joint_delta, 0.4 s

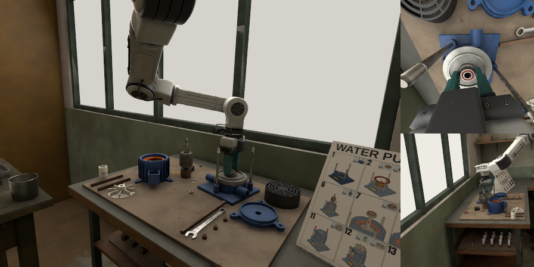R joints -82 63 110 107 -58 -81 41, 664 122 93, 0 0 -100, -95 -30 0, 40. Torso joints 566. Base. Camera 114 -444 378, 57 80 -20, 82 -58 4

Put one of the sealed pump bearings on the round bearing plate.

R498502499505498498499502 B500500500
